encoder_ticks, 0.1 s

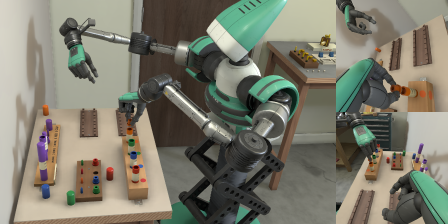R joints 97 49 -65 57 126 -102 -26, 530 -270 186, -48 31 -82, 53 85 0, 21, tips 15 22 124, 15 72 126, 7 43 74, -10 40 66, -22 39 60. L joints 94 37 -69 107 88 -67 -11, 488 -10 134, 18 -1 -98, -23 97 -5, 3, tips 15 -34 124, 16 -59 125, 7 -45 62, -10 -42 56, -22 -42 50. Torso joints 220. Base. Camera 956 1001 843, -45 -73 -51, -88 47 9
3153,2608,1307,2699,3487,887,1752,21,15,22,124,15,72,126,7,43,74,-10,40,66,-22,39,60,3118,2474,1260,3262,3054,1283,1921,3,15,-34,124,16,-59,125,7,-45,62,-10,-42,56,-22,-42,50,220,0,0,2048

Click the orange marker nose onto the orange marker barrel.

3153,2609,1307,2699,3487,887,1751,21,15,22,124,16,73,125,7,43,74,-10,40,65,-21,39,60,3115,2474,1259,3262,3053,1285,1919,0,16,-46,120,18,-48,121,7,-45,62,-10,-42,56,-22,-42,51,220,0,0,2048
